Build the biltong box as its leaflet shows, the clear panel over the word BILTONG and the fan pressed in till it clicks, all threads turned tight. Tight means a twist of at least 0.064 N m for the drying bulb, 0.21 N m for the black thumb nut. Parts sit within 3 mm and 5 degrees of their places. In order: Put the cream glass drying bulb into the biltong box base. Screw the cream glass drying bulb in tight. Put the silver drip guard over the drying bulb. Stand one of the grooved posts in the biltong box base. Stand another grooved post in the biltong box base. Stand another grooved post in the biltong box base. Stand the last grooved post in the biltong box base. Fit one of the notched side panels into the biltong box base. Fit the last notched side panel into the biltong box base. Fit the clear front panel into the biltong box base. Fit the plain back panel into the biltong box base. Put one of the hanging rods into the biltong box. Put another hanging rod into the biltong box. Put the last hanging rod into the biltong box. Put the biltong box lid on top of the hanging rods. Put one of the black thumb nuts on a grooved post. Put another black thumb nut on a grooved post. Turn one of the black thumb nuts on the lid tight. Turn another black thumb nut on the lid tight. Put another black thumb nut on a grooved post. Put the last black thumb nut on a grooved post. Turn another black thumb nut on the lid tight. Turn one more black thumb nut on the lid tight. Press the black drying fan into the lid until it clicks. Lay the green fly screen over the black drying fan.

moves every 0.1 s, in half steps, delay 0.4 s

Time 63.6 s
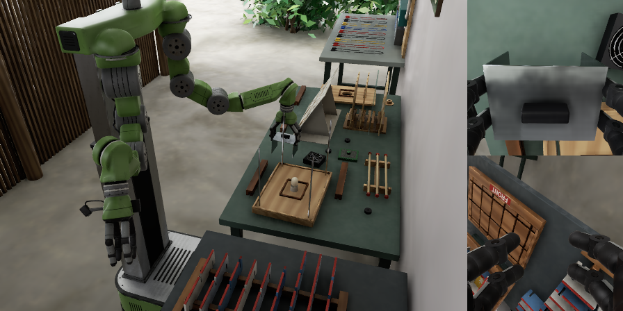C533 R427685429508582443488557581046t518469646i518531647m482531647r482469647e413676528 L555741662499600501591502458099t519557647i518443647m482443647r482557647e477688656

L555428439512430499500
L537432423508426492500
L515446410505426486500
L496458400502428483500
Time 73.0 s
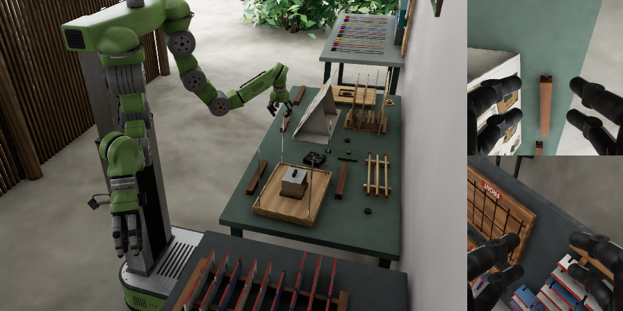C533 R430686440509582444488557581046t518469646i518531647m482531647r482469647e415676538 L553731711509595530404500529045t519531647i518469647m482469647r482531647e478698672

B498527501
B499513500
hold
hold
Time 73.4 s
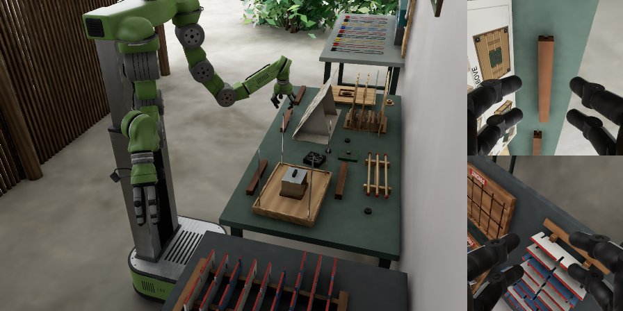C533 R437684462508582443488558581046t518469646i518531647m482531647r482469647e422676560 L559732733508595529404500528045t519531647i518469647m482469647r482531647e483698694

hold
hold
hold
hold
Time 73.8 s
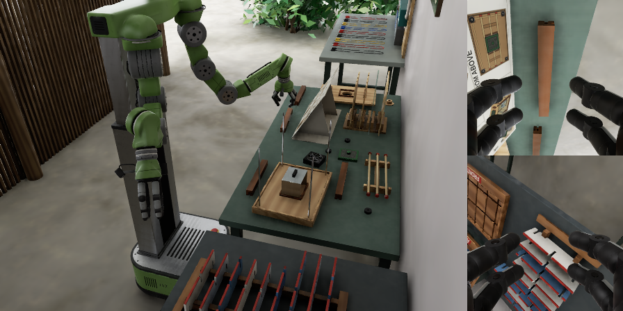C533 R439685468508582443488557581046t518469646i518531647m482531647r482469647e424676567 L560731739508595530404500528045t519531647i518469647m482469647r482531647e485698701

hold
hold
hold
L498522500
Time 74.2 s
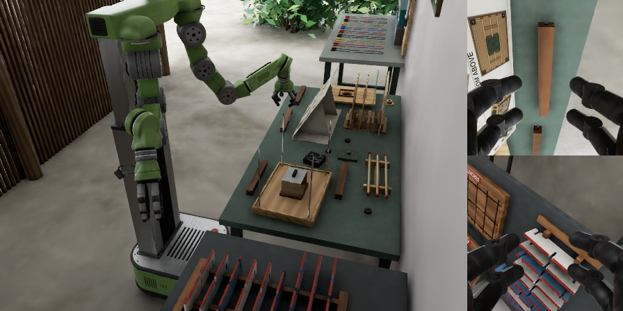C533 R439685468509582443488557581046t518469646i518531647m482531647r482469647e424676567 L560731739508595530404500528045t519531647i518469647m482469647r482531647e485698701

L500548502
L499574504
L499584502
L498576499
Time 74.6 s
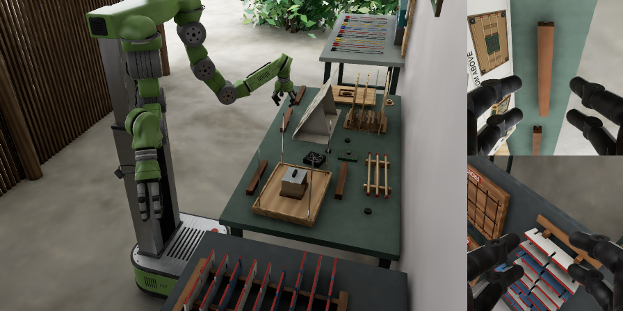C533 R439685468509582443488557581046t518469646i518531647m482531647r482469647e424676567 L560731739508595530404500528045t519531647i518469647m482469647r482531647e485698701

L497556497
L498528499
hold
hold
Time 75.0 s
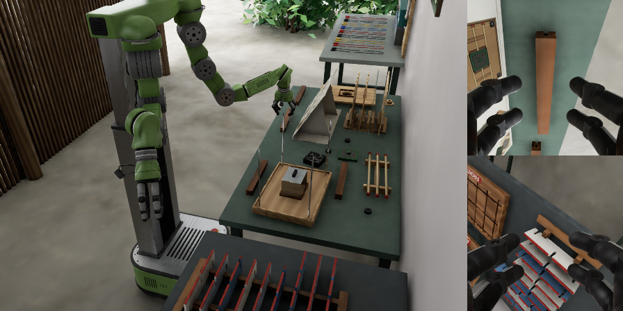C533 R439685468509582443488557581046t518469646i518531647m482531647r482469647e424676567 L560747739508595530404499528045t519531647i518469647m482469647r482531647e483700700

hold
hold
hold
L499498502
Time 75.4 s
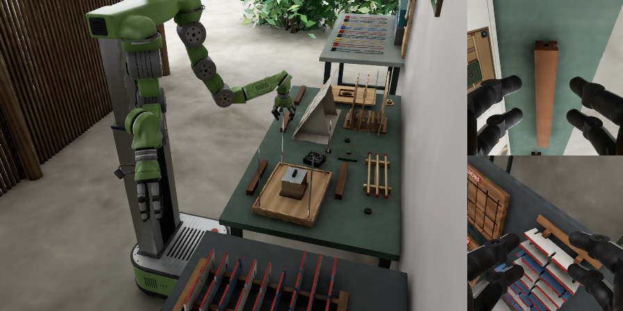C533 R439685468509582443488557581046t518469646i518531647m482531647r482469647e424676567 L560752739508595530404499528045t519531647i518469647m482469647r482531647e481700700

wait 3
L498520500
L498540500
L498554500
L498554500
L498550500
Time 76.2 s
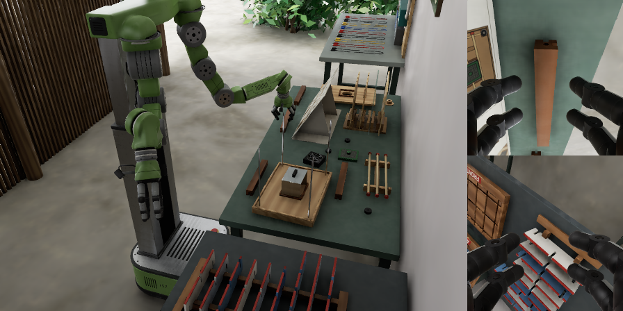C533 R439685468509582443488557581046t518469646i518531647m482531647r482469647e424676567 L560752739508595530404500528045t519531647i518469647m482469647r482531647e481701700

L498540500
L498522500
hold
L498500500
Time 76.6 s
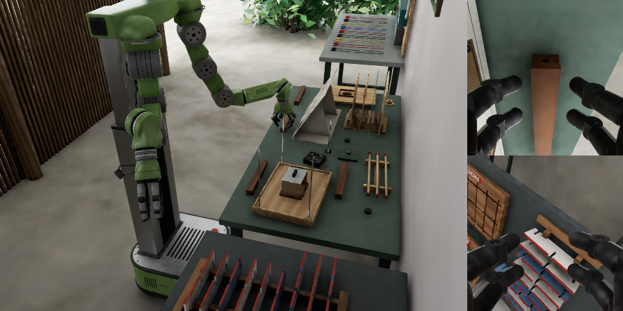C533 R439685468509582443488557581046t518469646i518531647m482531647r482469647e424676567 L560763739508595530404499528045t519531647i518469647m482469647r482531647e481701700

hold
Lt500497500i500503500m500503500r500497500
Lt500495500i500505500m500505500r500495500
Lt500495500m500505500r500495500
Lt500495500i500505500m500505500r500495500
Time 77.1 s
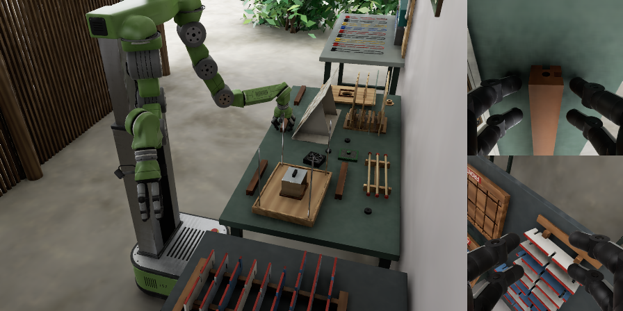C533 R439685468509582443488557581046t518469646i518531647m482531647r482469647e424676567 L560767739508595530404500528045t519531647i518469647m482469647r482531647e481701700

Lt500495500i500505500m500505500r500495500
Lt500495500i500505500m500505500r500495500
Lt500495500i500505500m500505500r500495500
Lt500495500i500505500m500505500r500495500
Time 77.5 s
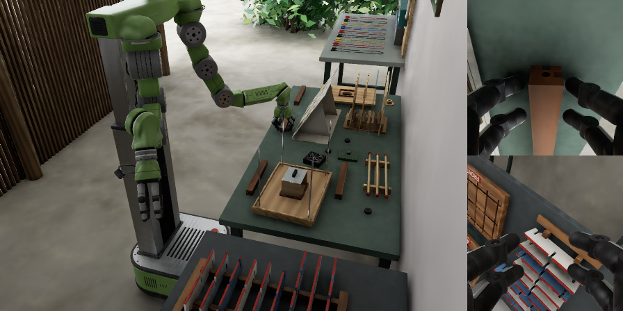C533 R439685468508582443488557581046t518469646i518531647m482531647r482469647e424676567 L560767739509595530404500528037t519526647i518473647m482474647r482526647e481701700

Lt500499500i500505500m500505500r500495500
Lt500499499i500502499m500502499r500498499
Lt500486495i500519493m500519493r500482493
Lt500474488i500535482m500535482r500465482
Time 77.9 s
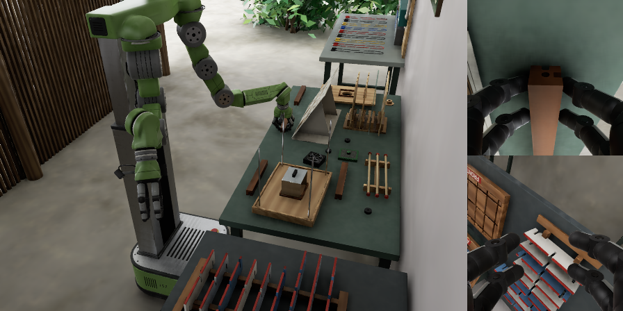C533 R439685468509582443488557581046t518469646i518531647m482531647r482469647e424676567 L560767739508595530404500528027t519521647i518478647m482478647r482521647e481701700

L499496502t500466481i500544472m500545471r500455471
L499478502t500468482r500457472
L500458500m500544472
L500440500r500458473
L500434500i500544473
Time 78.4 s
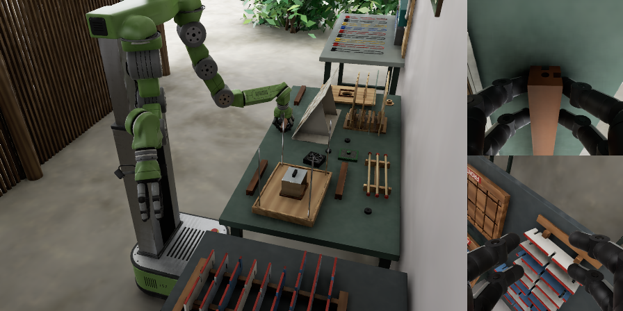C533 R439685468508582443488557581046t518469646i518531647m482531647r482469647e424676567 L560768739508595530404500528022t519518646i518480646m482480646r482518646e481701700

L499438502
L499446502
L500466502
hold
